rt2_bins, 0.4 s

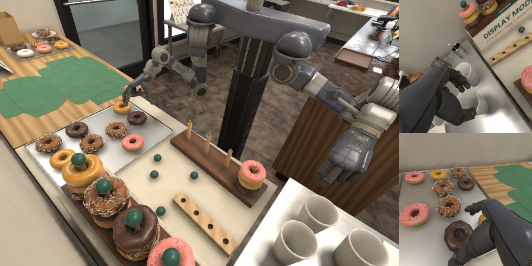R 400 -277 100, 31 40 -87, 79 -62 -1, 96, tips 15 -12 123, 24 104 125, 6 106 125, -10 40 66, -22 39 60. L 375 485 258, 0 0 -100, -100 0 0, 39, tips 15 -20 125, 24 -74 125, 6 -74 125, -10 -40 66, -21 -39 59. Base. Camera 868 415 689, -60 -42 -68, -64 76 9

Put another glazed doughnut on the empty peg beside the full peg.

0 141 61 114 128 128 128 0 128 128 128 128 128 128 128 128 128 128 128 128 128 128 128 128 128 128 128 128 128 150 128 128 128 128 128 128 128 128 128 128 128 128 128 128 128 128 128 128
